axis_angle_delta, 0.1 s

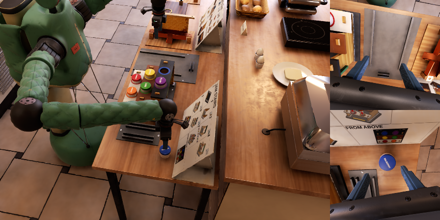R 758 -511 115, 0 0 -100, 18 -98 0, 75. L 602 139 247, 0 0 -100, 8 100 0, 75. Base. Camera 863 -1237 1150, -10 65 -75, 98 17 2

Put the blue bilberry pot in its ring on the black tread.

right position: 0.2 -0.8 -3.1; rotation: -0.36 -0.93 -0.10 0.2
left position: 0.0 -0.1 0.0
base: 0.0 0.0 0.0
